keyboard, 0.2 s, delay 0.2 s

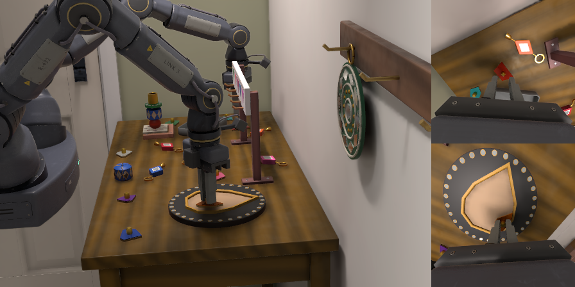R -45 558 1344, 0 100 0, 56 0 -83, 11. L 43 541 1974, 0 100 0, -40 0 -92, 25. Base. Camera 603, -2 31 95, 100 5 0

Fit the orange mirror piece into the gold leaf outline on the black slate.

R> f4 x4 L> f18
